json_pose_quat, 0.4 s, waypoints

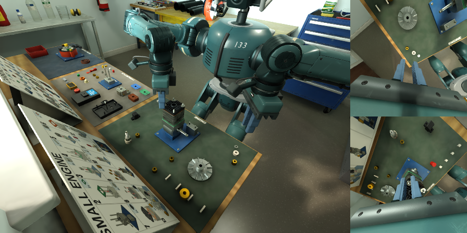R 466 -23 170, 0 0 -100, -73 -69 0, 13. L 385 247 188, 0 0 -100, -73 -68 1, 20. Base. Camera 791 319 528, -56 -49 -67, -67 74 2
{"right": {"position": [0.466, -0.023, 0.170], "rotation": [0.001, -0.918, 0.397, 0.000], "gripper": 0.013}, "left": {"position": [0.385, 0.247, 0.188], "rotation": [0.003, 0.918, -0.397, -0.001], "gripper": 0.020}, "base": [0.000, 0.000, 0.000]}

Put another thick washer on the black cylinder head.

{"right": {"position": [0.466, -0.023, 0.167], "rotation": [0.000, -0.918, 0.397, 0.004], "gripper": 0.028}}
